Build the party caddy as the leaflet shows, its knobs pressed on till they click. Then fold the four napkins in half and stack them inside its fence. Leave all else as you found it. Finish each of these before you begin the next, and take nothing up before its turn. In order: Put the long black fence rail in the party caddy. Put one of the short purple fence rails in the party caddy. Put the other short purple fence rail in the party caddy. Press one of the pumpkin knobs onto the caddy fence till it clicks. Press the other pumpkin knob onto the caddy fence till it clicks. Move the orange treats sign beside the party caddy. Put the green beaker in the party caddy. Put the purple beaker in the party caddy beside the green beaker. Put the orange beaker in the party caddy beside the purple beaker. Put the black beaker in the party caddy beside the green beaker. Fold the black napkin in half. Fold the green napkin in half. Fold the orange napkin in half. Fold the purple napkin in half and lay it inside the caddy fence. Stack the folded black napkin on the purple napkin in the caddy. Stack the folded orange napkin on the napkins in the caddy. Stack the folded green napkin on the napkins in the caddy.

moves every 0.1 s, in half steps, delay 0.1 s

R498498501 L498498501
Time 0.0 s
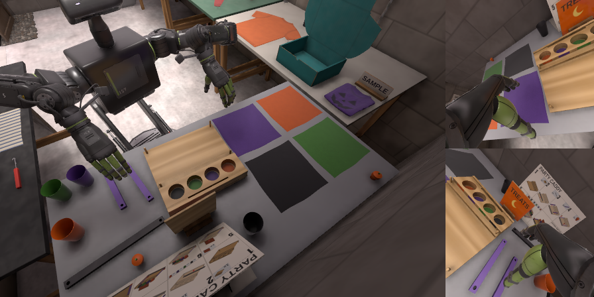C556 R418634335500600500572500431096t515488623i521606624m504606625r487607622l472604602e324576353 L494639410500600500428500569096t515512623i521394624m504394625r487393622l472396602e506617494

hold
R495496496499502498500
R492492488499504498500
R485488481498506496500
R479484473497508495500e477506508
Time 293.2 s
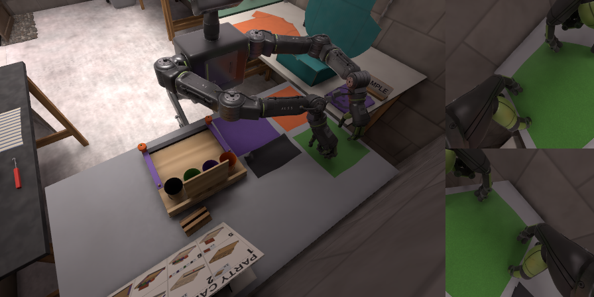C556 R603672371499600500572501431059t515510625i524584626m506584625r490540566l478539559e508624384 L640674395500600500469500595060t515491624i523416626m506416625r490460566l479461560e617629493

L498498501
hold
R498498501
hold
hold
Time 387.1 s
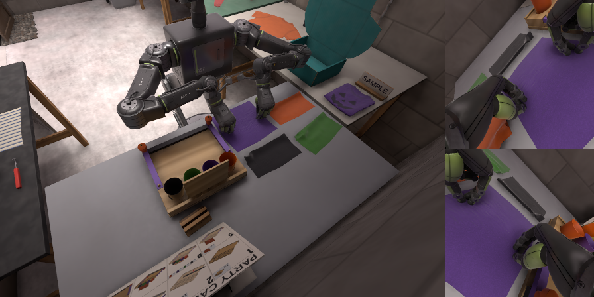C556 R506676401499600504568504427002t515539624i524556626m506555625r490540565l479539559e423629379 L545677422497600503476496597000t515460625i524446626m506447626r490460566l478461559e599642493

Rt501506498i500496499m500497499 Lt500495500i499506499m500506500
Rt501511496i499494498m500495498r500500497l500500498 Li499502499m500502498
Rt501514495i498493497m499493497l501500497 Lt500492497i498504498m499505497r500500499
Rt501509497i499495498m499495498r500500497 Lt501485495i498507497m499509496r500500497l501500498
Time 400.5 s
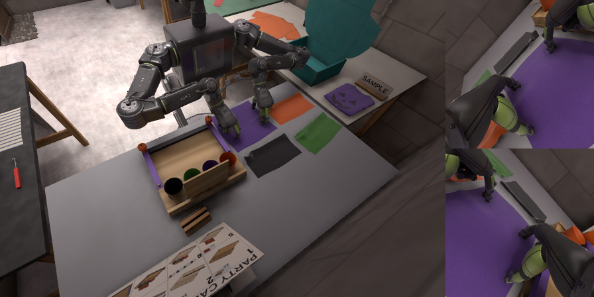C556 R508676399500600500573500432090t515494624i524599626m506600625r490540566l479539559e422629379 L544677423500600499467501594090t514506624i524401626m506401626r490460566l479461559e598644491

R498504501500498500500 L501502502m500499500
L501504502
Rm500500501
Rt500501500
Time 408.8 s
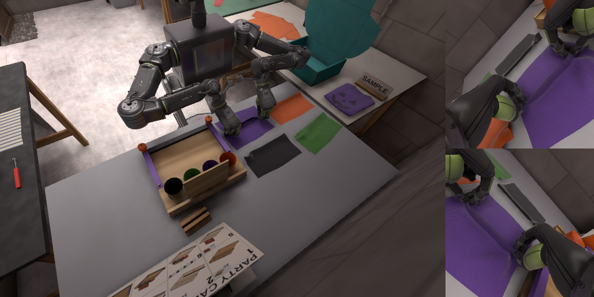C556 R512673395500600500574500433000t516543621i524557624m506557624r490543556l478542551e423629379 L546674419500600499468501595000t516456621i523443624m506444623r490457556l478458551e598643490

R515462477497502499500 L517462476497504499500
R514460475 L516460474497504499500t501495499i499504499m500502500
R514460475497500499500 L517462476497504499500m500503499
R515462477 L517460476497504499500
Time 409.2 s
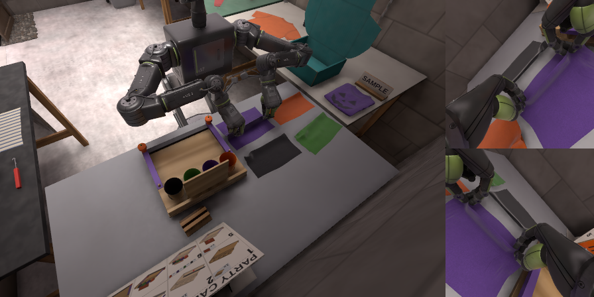C556 R515665390500600499573499432000t516543621i524557624m506557624r490543556l478542551e425625379 L550667413501600498471502596000t516456621i523443625m506444624r490457556l478458551e598639488

R515462477496500497500 L517462476499504498500t501494498i499506498
R516464474 L517464473m500504499
R517464471 L519466472497502499500
R517466468497500499500t500505499e512482501 L520468469
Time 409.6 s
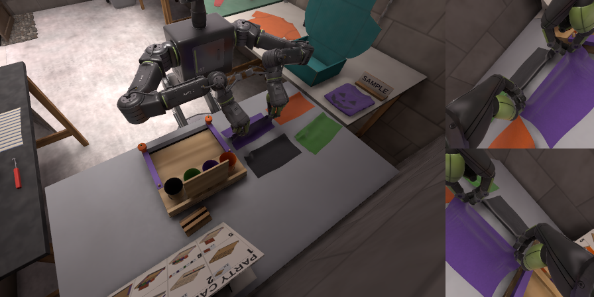C556 R518658384502600497574497432000t516543621i524557624m506557624r490543556l478542551e426622379 L554659407502600497473503596000t516456622i523443625m506445624r490457556l478458551e598635486

R517470468e512484501 L522468468497502499500
R517472468497500499500m499496499e512486501 L522470468
R517472468t500506498e512488501 L522470468496500497500
R518472470496500497500i499494498 L520472469
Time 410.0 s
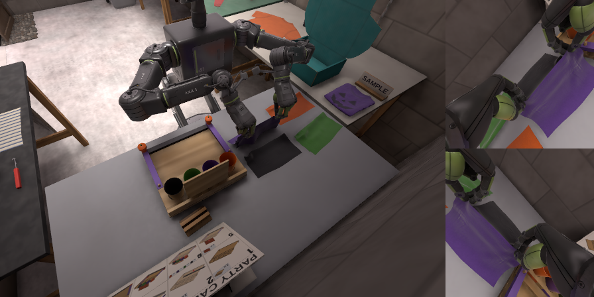C556 R523651377502600496574496432000t516543622i524558625m506557624r490543556l478542551e429618379 L559653400503600496474505596000t516456622i523443625m506445624r490457556l478458551e597632483

R516474474m500495498 L517474473
R510480481 L512480480
R507488487 L510488488497500499500
R502492495 L504494495
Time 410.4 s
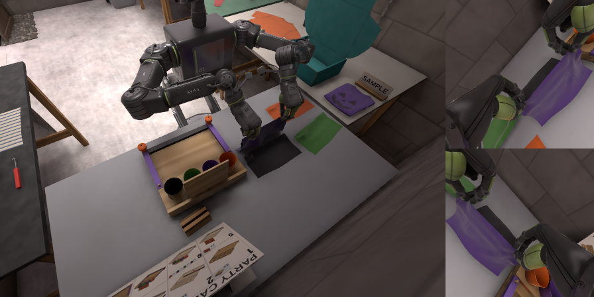C556 R526647372503600495574494433000t516543622i524558625m506556625r490543556l478542551e432616379 L562648394503600495474506596000t516456622i523443625m506445624r490457556l478458551e595629480

hold
hold
hold
hold
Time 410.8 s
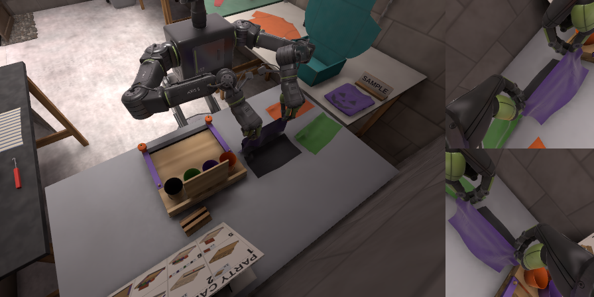C556 R526646371503600495574494433000t516543622i524558625m506556625r490543556l478542551e432616379 L563648394504600494474507596000t516456622i523443625m506445624r490457556l478458551e595629480

hold
hold
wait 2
R500496500 L501494502
R500492500 L501490502e499488498
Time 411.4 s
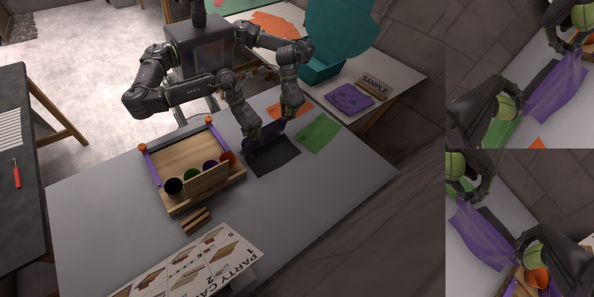C556 R526646371503600495574494433000t516543622i524558625m506556625r490543556l478542551e432616379 L563648394504600494474507596000t516456622i523443625m506445624r490457556l478458551e595629480

R498484501 L498484501
R498478501 L499480503
R500478500 L499478503
R500478500499500498500 L500478500
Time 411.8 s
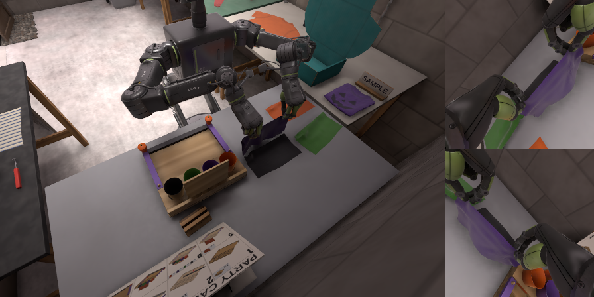C556 R526643371503600495574494433000t516543622i524558625m506556625r490543556l478542551e432615379 L563645394504600494474507596000t516456622i523443625m506445624r490457556l478458551e595627480

R500482500 L500484500
R498488501 L498488501
hold
hold
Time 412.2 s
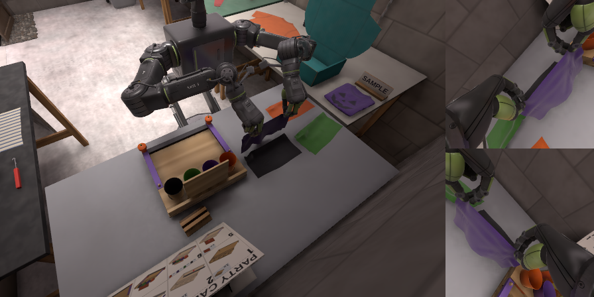C556 R527641371504600494574493433000t516543622i524558625m506556625r490543556l478542551e433614380 L563642394504600494474507596000t516456622i523443625m506445624r490457556l478458551e595626479

hold
hold
L499498503
L500498504
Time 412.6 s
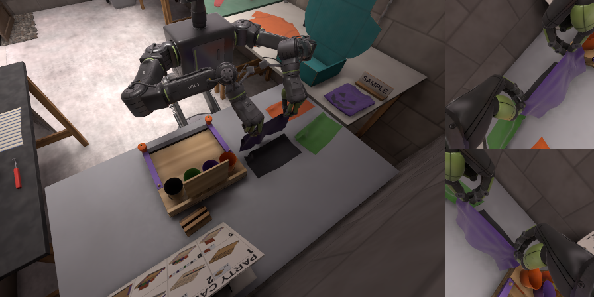C556 R527641371504600494574493433000t516543622i524558625m506556625r490543556l478542551e433614380 L563642394504600494474507596000t516456622i523443625m506445624r490457556l478458551e595625479

hold
hold
hold
hold
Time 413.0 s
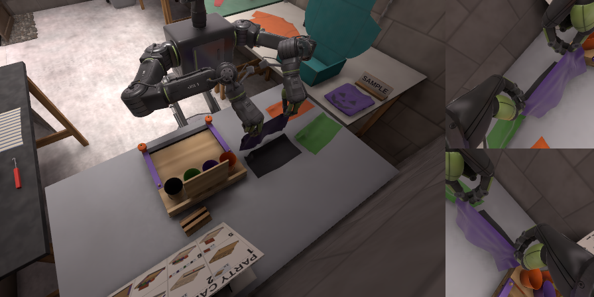C556 R527641371504600494574493433000t516543622i524558625m506556625r490543556l478542551e433614380 L563642394504600494474507596000t516456622i523443625m506445624r490457556l478458551e595626479

hold
hold
hold
hold
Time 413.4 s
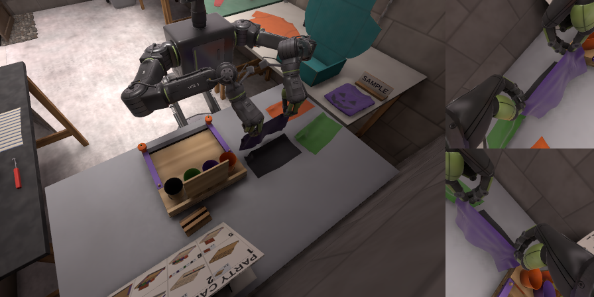C556 R527641371504600494574493433000t516543622i524558625m506556625r490543556l478542551e433614380 L563642394504600494474507596000t516456622i523443625m506445624r490457556l478458551e595626479

hold
R497502504 L497504504
R496510505498500501500 L497510506
R493520508 L496520509
R490528512 L494526510
R489530517 L490530516499500498500
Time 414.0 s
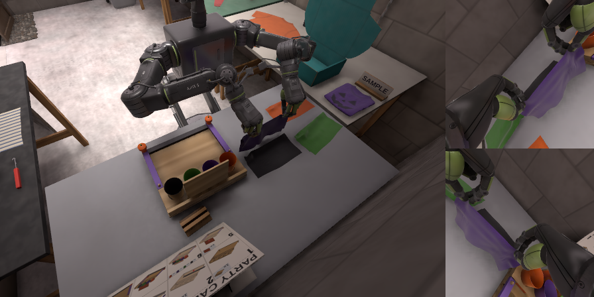C556 R526642371504600494574493433000t516543622i524558625m506556625r490543556l478542551e432615379 L563644395504600494474507596000t516456622i523443625m506445624r490457556l478458551e596627480

R486530521497500499500 L488532520
R484530526 L485530523
R484528526499500498500 L484530526497500499500
R484526526499500498500e487508500 L485528528
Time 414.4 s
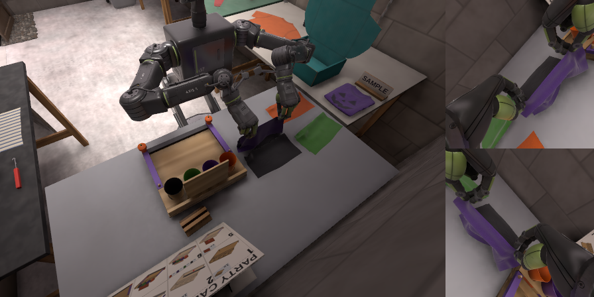C556 R523650376504600492573492433000t516543622i524558625m506556625r490543556l478542551e429618379 L560652398504600494474507596000t516456622i523443625m506445624r490457556l478458551e597631482

R483528527 L485528528
R483526527497500499500 L484526526499500498500
R483526527 L484526526
R483526527499500498500 L483528527499500498500e507508517
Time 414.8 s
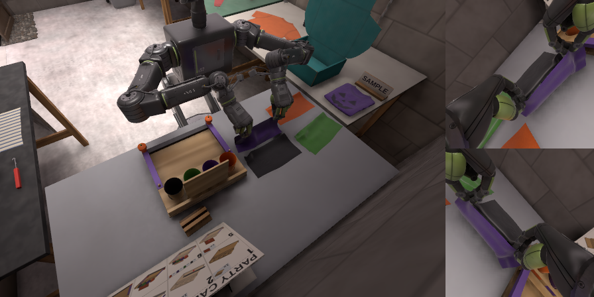C556 R521656380505600491573491433000t516543622i524558625m506556625r490543556l478542551e427621379 L557657403505600492474509596000t516456622i523443625m506445624r490457556l478458551e598635486

R483528529499500498500 L483528529497500499500
R484526526497500499500 L484526526
R484524526 L486524525499500498500
R485522523 L487522523
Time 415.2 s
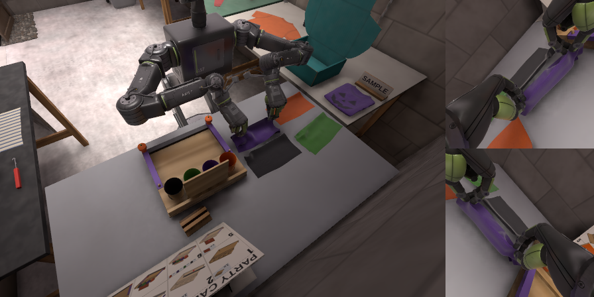C556 R517663386506599490573489433000t516543622i524558625m506556625r490543556l478542551e425624379 L553664410506599490474511596000t516456622i523443625m506445624r490457556l478458551e599637490

R486518521499500498500 L487520523499500498500
R488516520 L488518520
R488516520 L488518520497500499500
R488516520 L488516520
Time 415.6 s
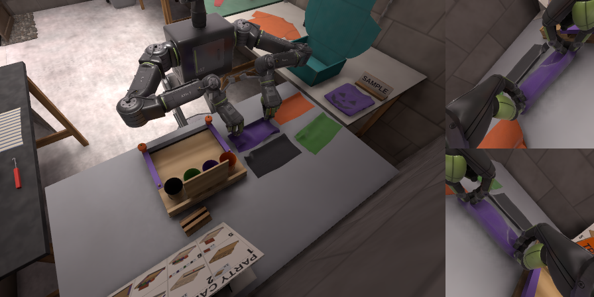C556 R514667391507599489573487433000t516543622i524558625m506556625r490543556l478542551e423627379 L551669414507599490474512596000t516456622i523443625m506445624r490457556l478458551e599640491

R488516520497500499500 L488516520
R488516520e497502499 L488514520
R488512520 L488512520
R486508521 L489510522
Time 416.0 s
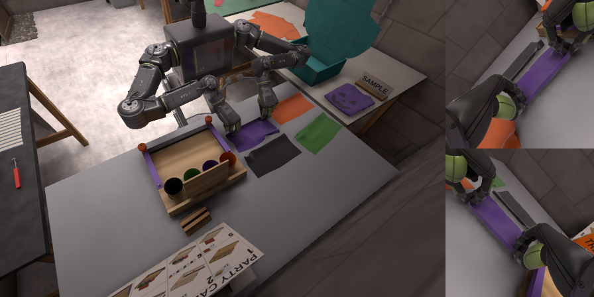C556 R512671395507599488573486433000t516543622i524558625m506556625r490543556l478542551e423629379 L548673418507599488474513596000t516456622i523443625m506445624r490457556l478458551e599643493

R488508520 L489508522
R490506516 L490506516
R494502510 L494504510t501493497
R497500506
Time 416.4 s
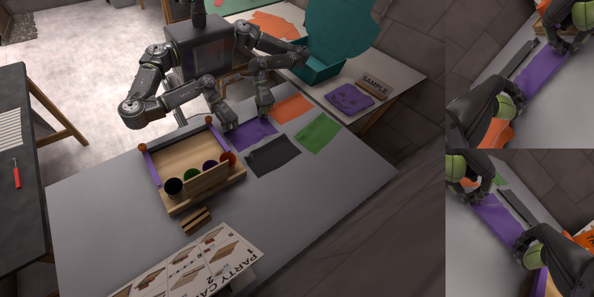C556 R509673399507599487573486433000t516543622i524558625m506556625r490543556l478542551e423630379 L546675422507599488474513596000t516456622i523443625m506445624r490457556l478458551e599645494

hold
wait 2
Rt500504499i498495499m500497498r500500501 Lt500495498i500505498m500502498r500500501
Rt500496501i499501500m500502500r500498504l501498502 L498496501t500504501i500499500m500497500r500501504l501501503
Rt499488502i500506500m500508500r500498507l500499505 Lt499513502i500493500m500491501r500502508l501503505
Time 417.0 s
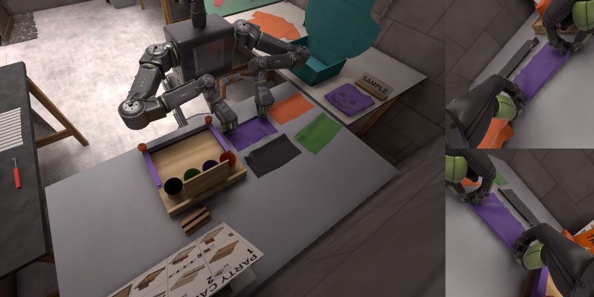C556 R509674399507599488573486433000t516543622i524558625m506556624r490543556l478542551e423630379 L546676422507599489474513596000t516456622i524443625m506445624r490458556l478458551e599645494

Rt499485502i500509500m500510501r500498508l501498505 Lt499516503i500491501m500490502r500501505l500502504
Lt499513502
Rr500499503l500500502 Lr500500502l500500502
Rr500500502l500500502
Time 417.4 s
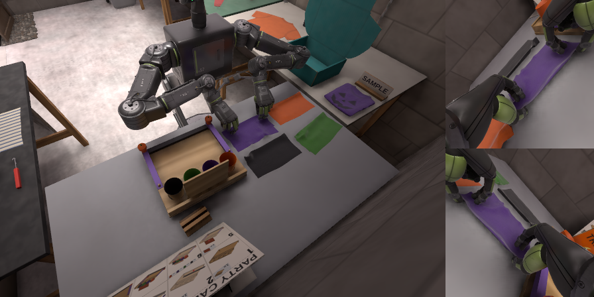C556 R509674399507599487573486433022t515529624i523566625m506566625r490541564l479539556e423630379 L546675422507599489474513596021t515471625i524435625m506435626r490459562l478461556e599645494

Li500499500r500500502
Rr500500501l501500502 Lr500500502l501500502
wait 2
R498496501 Ll500500501
hold
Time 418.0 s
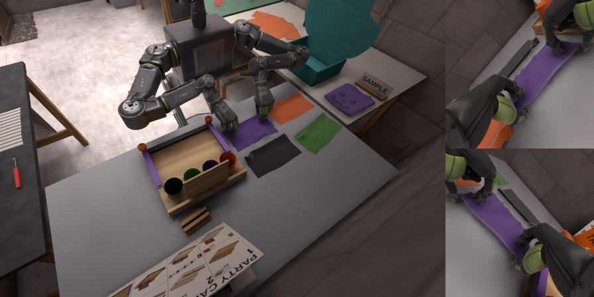C556 R509674399507599488573486433024t515527624i523567625m506566625r490540566l479539559e423630379 L546675422507599489474513596024t515473625i524434626m506434626r490459565l479461559e599645494

L499496503
R499496503 L499494503
R499492503503500501500 L500492500
R500490500504500503500t500487500i500513500m500513500 L500490500503498501500t500511500i500489500m500488500
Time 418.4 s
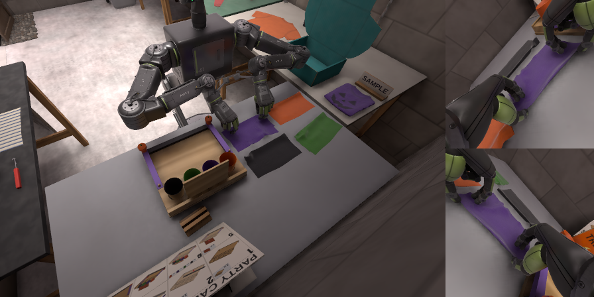C556 R509673399507599488573487433024t515527624i523567625m506566625r490540566l479539559e423630379 L546675422507599489474513596024t515473625i524434626m506434626r490459566l478461560e599645494

R499486498504500503500t500475500i500524500m500525500 L500486500505498502500t500523500i500477500m500477500
R500484500506502503500t500472500i500528500m500528500 L500484500506498503500t500529500i500472500m500471500
R501484497509502504500i500518500 L499482498507498505500
R502486495509502504500 L500484496507498505500
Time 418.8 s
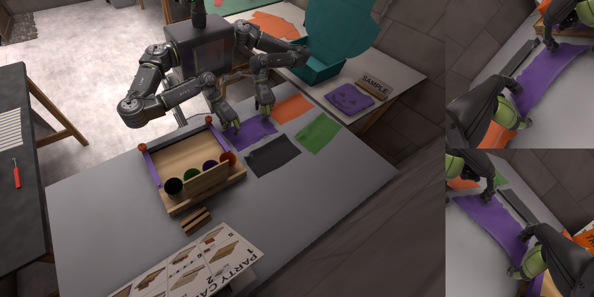C556 R509671399504600492573491432075t515502624i524593626m506592626r490540566l479539559e423628379 L546672422505600493472509596074t515497625i524408626m506409626r490459566l478461560e599643493

R502490490509502504500t500497500 L502488495509500504500
R503494489509502504500 L503494494510500506500e499486494
R503496489509502504500 L503496492508498507500
R503496492507502505500 L503496492507498505500
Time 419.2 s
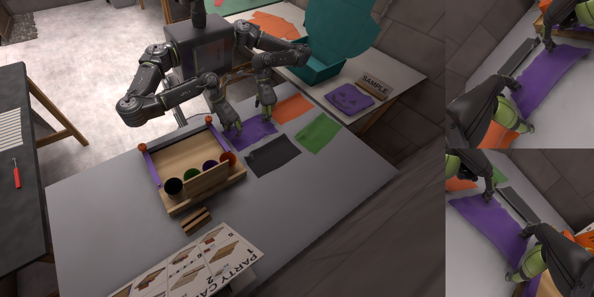C556 R510669397501600499572499431085t515497624i524597625m506597625r490540566l479539559e423626379 L546671421501600499471501596085t515504625i524404626m506403626r490459566l478461560e599641491

R503498492507500505500 L503498494506498503500
R501498493506500503500 L502498495505498502500
R499500494 L501498497
L499498498501500502500
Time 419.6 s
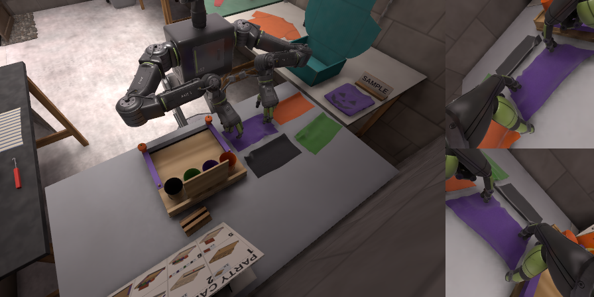C556 R510669395498600504572505430085t515497624i524597625m506597625r490540566l479539559e423626379 L547671419498600504470496595085t515504625i524404626m506403626r490459566l478461560e598640489

R500498500 L500498500
hold
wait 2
R499500503t500493500i500506500m500506500 L499500503t500506499i500493499m500494499
R499502503501500502500 L499502503
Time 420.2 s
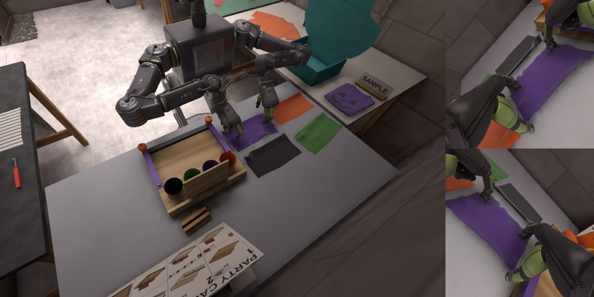C556 R510669395498600504571505430085t515497624i524597625m506597625r490540566l479539559e423626379 L547671419498600504470495595085t515504625i524404626m506403626r490459566l478461560e598640489

R497506504i500505500m500505500 L497506504m500495500
R497510504 L496508505i500499500
R497512506 L496510505
R498512505 L496510505
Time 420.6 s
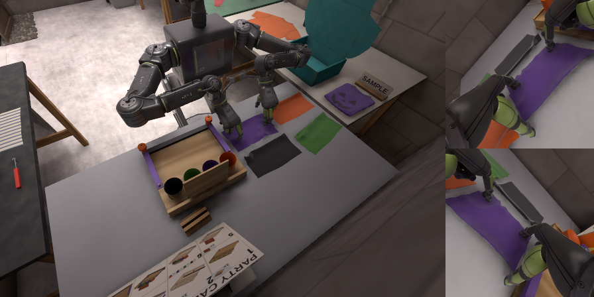C556 R510671395497600505571506430096t515490623i524602626m506603626r490540566l479539559e424627379 L547672420498600504470495595096t515510624i524397625m506397625r490459566l478461560e598641489

R498512505 L496510505
R498510505 L496510505
R497508504 L496508505
L497504504
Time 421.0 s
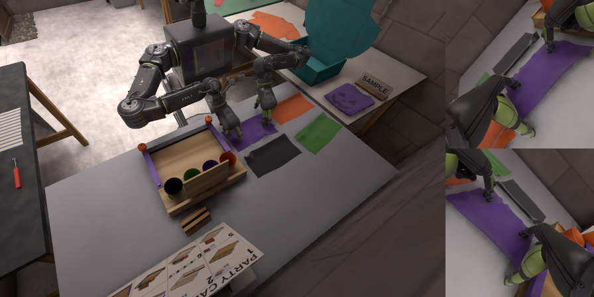C556 R510673396497600505571506430096t515490623i524602626m506603626r490540566l479539559e424628379 L546675420498600504470495595096t515510624i524397625m506397626r490459566l478461560e598642490

R498500501500502500500
hold
hold
hold
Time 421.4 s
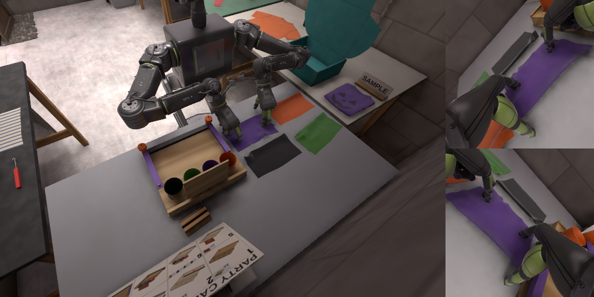C556 R510674396497600505571506430096t515490623i524602626m506603626r490540566l479539559e424629379 L546675421497600504470495595096t515510624i524397625m506397626r490459566l478461560e598642490

R499498503
R499500503 L499500503
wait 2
R498500501 L498500501
L500502500
R501498497 L501502497
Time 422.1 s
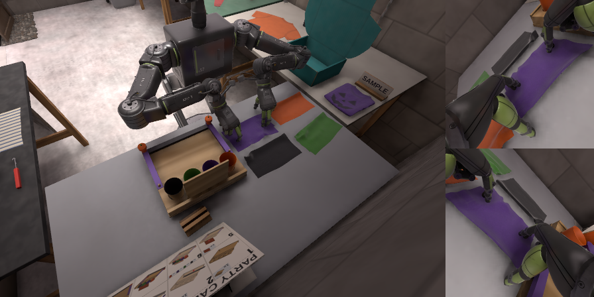C556 R510675396497600505571506430096t515490623i524602626m506603626r490540566l479539559e424629379 L546676421498600504470495595096t515510624i524397625m506397626r490459566l478461560e598643490

R503500496 L504500495502500499500
R504500495 L505500493
R503500494 L505502493
R503500494 L505502493
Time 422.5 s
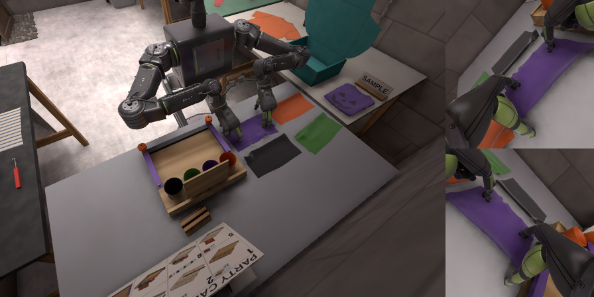C556 R510675396497600505571506430096t515490623i524602626m506603625r490540566l479539559e424629379 L546676420498600505470495595096t515510624i524397625m506398626r490459566l478461560e598643490

R502500495m500501500 L505500493m500497499
R502500495 L505500493
R503500494m500502500 L505500493
R503500494 L505500493m500498500
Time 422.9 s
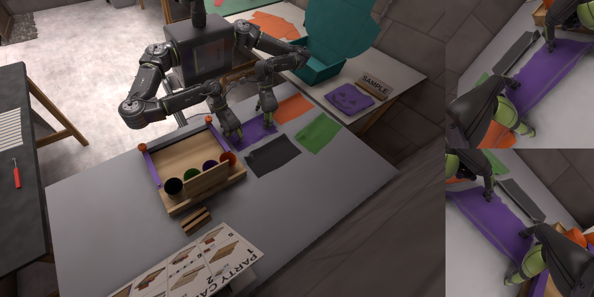C556 R511675394497600505571505430096t515490623i524602626m506602625r490540566l479539559e424629379 L548676418498600505470495595096t515510624i524397625m506397625r490459566l478461560e598643490

R503500494 L504500491
R503502494 L504500491
R503500494 L505500493m500498501
R502500495 L505500493
